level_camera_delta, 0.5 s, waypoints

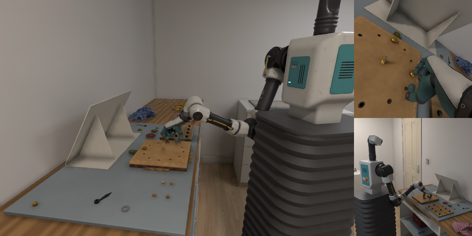R -27 386 901, -4 100 0, -94 -4 33, 17, tips 17 24 106, 17 69 109, 6 44 74, -9 40 66, -21 39 60. Base. Camera 434, 0 28 96, 100 0 0

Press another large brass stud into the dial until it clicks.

R498491529500500496502t500499500i498504503m500500500r500500499l500500500 B500500500
